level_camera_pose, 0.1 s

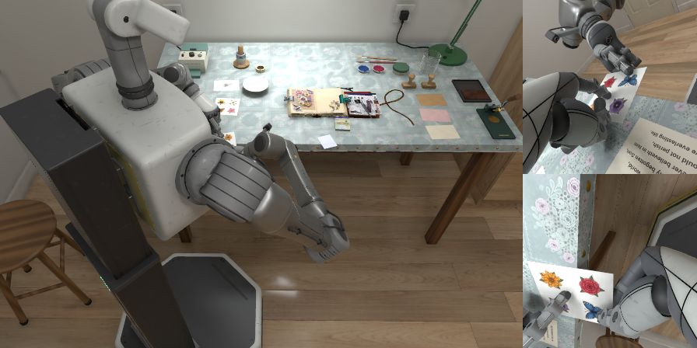R -149 916 918, -90 9 43, 8 100 -4, 0, tips 17 44 134, 18 55 136, 7 48 68, -11 46 61. L -188 921 1030, 13 99 -10, -80 16 57, 0, tips 27 -85 101, 32 -121 130, 6 -44 70, -10 -41 64. Camera 1666, 0 75 67, 100 0 0
R463729480410509543508600496000t500500500i500500500m500500500r500500500 L453730508513599490420516557000t500500500i500500500m500500500r500500500

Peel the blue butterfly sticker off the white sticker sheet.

R462729476410509543508600496000t500507497i502489496r500501499 L453731508512599492419514557000t500501501i497510503m501500499
